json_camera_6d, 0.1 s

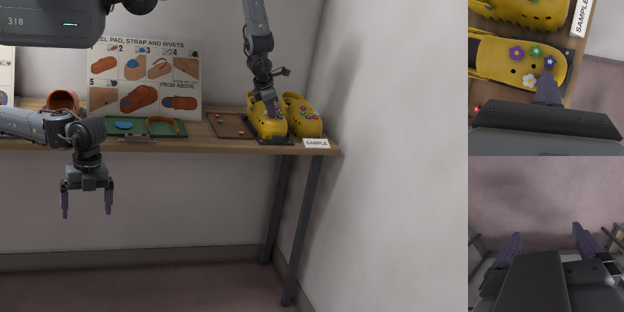R -370 136 1249, -13 91 40, -92 4 -40, 94. L 135 -154 1776, 25 71 66, 28 60 -75, 0. Base. Camera 657, 14 -91 -40
{"right": {"position": [-0.370, 0.136, 1.249], "rotation": [0.378, 0.419, -0.826, -0.917, 0.043, -0.398], "gripper": 0.094}, "left": {"position": [0.135, -0.154, 1.776], "rotation": [0.928, -0.370, 0.045, 0.275, 0.600, -0.751], "gripper": 0.000}, "base": [0.000, 0.000, 0.000]}

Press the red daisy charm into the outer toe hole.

{"right": {"position": [-0.370, 0.137, 1.250], "rotation": [0.378, 0.419, -0.826, -0.916, 0.042, -0.398], "gripper": 0.094}, "left": {"position": [0.114, -0.135, 1.786], "rotation": [0.946, -0.313, 0.082, 0.267, 0.609, -0.747], "gripper": 0.000}, "base": [0.000, 0.000, 0.000]}
